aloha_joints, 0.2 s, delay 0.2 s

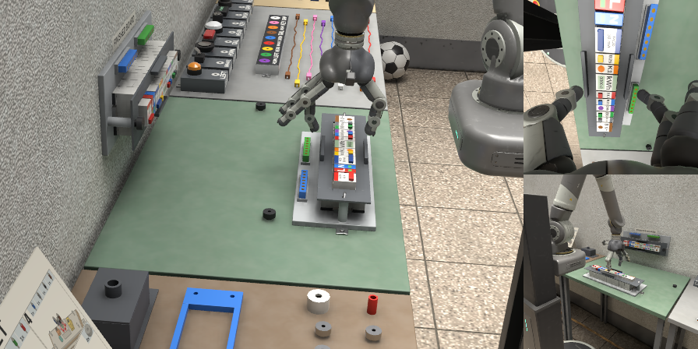R joints 64 16 45 140 -32 35 -9, 372 -126 124, 0 -1 -100, 100 1 0, 96, tips 0 -61 176, 30 125 157, 0 58 178, -30 125 157. Torso joints 822. Camera 417 1530 837, 7 -89 -45, -100 -9 4
[1.115, 0.279, 0.781, 2.449, -0.566, 0.610, -0.166, 0.63, 0.000, -0.061, 0.176, 0.030, 0.125, 0.157, 0.000, 0.058, 0.178, -0.030, 0.125, 0.157, 0.822]

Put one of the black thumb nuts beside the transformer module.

[1.167, 0.395, 0.735, 2.239, -0.637, 0.755, -0.424, 0.46, 0.000, -0.052, 0.176, 0.030, 0.125, 0.157, 0.000, 0.039, 0.178, -0.030, 0.125, 0.157, 0.822]
